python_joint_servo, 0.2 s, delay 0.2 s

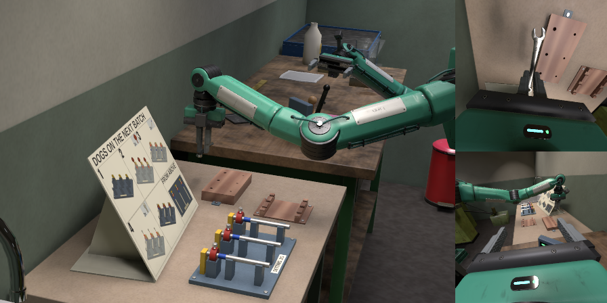R joints 48 23 -32 93 -62 71 -58, 591 -10 296, -19 98 -7, 98 19 7, 110. L joints 64 44 -38 59 -124 107 -70, 704 532 132, 0 0 -100, -94 -33 0, 10. Torso joints 655. Base. Camera -426 2154 812, 51 -79 -33, -83 -56 6
right.servo_j([0.838, 0.396, -0.551, 1.627, -1.082, 1.234, -1.017])
right.gripper.move(0.110)
left.servo_j([1.113, 0.775, -0.660, 1.036, -2.168, 1.860, -1.214])
left.gripper.move(0.010)
torso.move(0.655)
base.move(0.000, 0.000, 0.000)

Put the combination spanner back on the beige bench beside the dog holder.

right.servo_j([0.838, 0.396, -0.551, 1.629, -1.083, 1.234, -1.016])
left.servo_j([1.213, 0.575, -0.782, 0.740, -2.208, 1.708, -1.539])
left.gripper.move(0.000)
